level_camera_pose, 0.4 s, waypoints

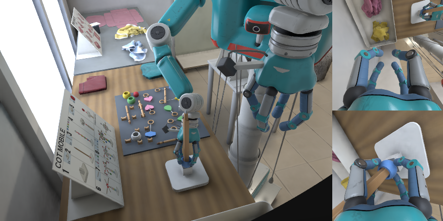R 36 693 576, -12 85 -51, 83 37 43, 40, tips 0 -28 123, 26 0 123, 0 26 123, -28 0 123. L 165 276 313, 0 100 0, -73 0 68, 30, tips 0 22 123, 22 0 123, 0 -22 123, -22 0 123. Base. Camera 771, -4 62 78, 100 6 0
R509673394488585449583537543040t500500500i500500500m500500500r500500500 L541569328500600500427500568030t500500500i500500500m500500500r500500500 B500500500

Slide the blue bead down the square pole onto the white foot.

R509674394488585449583537542047t500496500i504500500m500504500r496500500 B500500499
